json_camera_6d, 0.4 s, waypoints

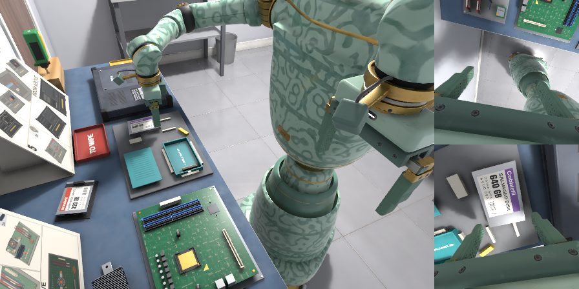R -202 -97 889, -2 73 69, -32 -66 68, 84. L 188 38 383, -2 73 68, -40 -63 67, 110. Base. Camera 588, 2 -73 -68
{"right": {"position": [-0.202, -0.097, 0.889], "rotation": [-0.949, 0.203, -0.242, -0.315, -0.657, 0.685], "gripper": 0.084}, "left": {"position": [0.188, 0.038, 0.383], "rotation": [-0.916, 0.260, -0.306, -0.401, -0.628, 0.667], "gripper": 0.110}, "base": [0.000, 0.000, 0.000]}

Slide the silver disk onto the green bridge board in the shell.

{"right": {"position": [-0.202, -0.084, 0.900], "rotation": [-0.949, 0.202, -0.242, -0.315, -0.657, 0.685], "gripper": 0.084}, "left": {"position": [0.188, 0.038, 0.383], "rotation": [-0.916, 0.259, -0.306, -0.401, -0.628, 0.667], "gripper": 0.110}, "base": [0.000, 0.000, 0.000]}
